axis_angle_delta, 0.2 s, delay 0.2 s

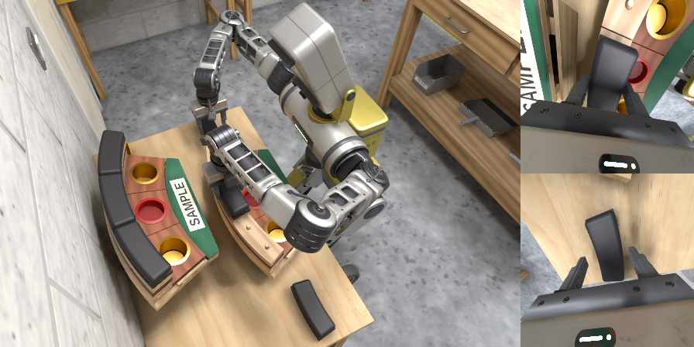R 288 -288 61, 0 0 -100, 100 2 0, 74. L 357 44 165, -1 0 -100, -100 2 1, 58. Base. Camera 527 608 1052, -25 -53 -81, -90 43 0

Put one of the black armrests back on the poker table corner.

right position: 0.0 0.0 -0.4; rotation: 0.00 -0.81 -0.58 0.1
left position: 0.2 -0.4 -0.4; rotation: -0.84 -0.55 -0.04 0.4; gripper: 4.8
base: 0.0 0.0 0.0
